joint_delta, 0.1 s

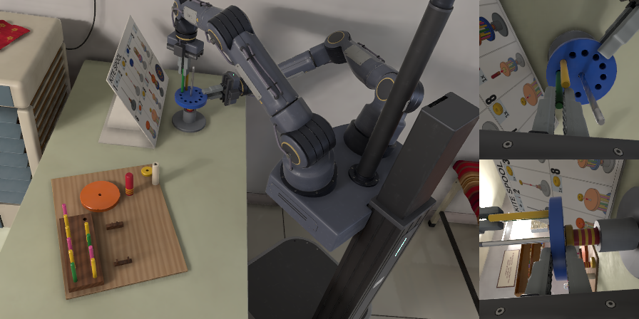R joints 21 91 37 71 52 43 -57, 577 110 110, 18 98 0, 1 0 -100, 14. L joints -2 55 9 58 -28 73 -51, 623 177 203, -1 0 -100, -92 -39 1, 8. Torso joints 563. Base. Camera -441 1001 1100, 49 -54 -69, -64 -75 14

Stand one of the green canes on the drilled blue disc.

R500500500500500501500486 L503504499508499487502492 B500500500
